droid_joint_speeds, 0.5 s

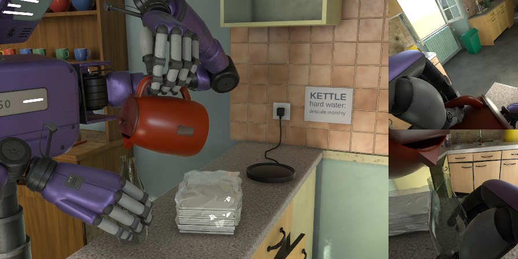R joints 69 27 -77 134 -152 67 -74, 530 153 87, -9 69 -72, 97 22 9, 72, tips 27 30 218, 37 127 219, 7 129 219, -22 122 213, -48 125 191. L joints 99 60 -43 135 88 -89 64, 550 249 419, 17 -28 -94, -94 25 -24, 0, tips 26 -70 216, 37 -91 220, 8 -87 216, -22 -88 213, -49 -94 191. Torso joints 384. Camera 1386 -468 552, -68 70 -23, 72 70 -2

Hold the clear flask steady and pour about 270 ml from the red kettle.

[0.00, 0.00, 0.00, 0.00, 0.00, 0.00, 0.00, 0.66, 0.000, 0.000, 0.000, 0.000, 0.000, 0.000, 0.000, 0.000, 0.000, 0.000, 0.000, 0.000, 0.000, 0.000, 0.000, 0.01, -0.01, 0.00, 0.00, 0.00, -0.01, 0.00, 1.00, 0.000, 0.000, 0.000, 0.000, 0.000, 0.000, 0.000, 0.000, 0.000, 0.000, 0.000, 0.000, 0.002, 0.001, 0.000, 0.000]
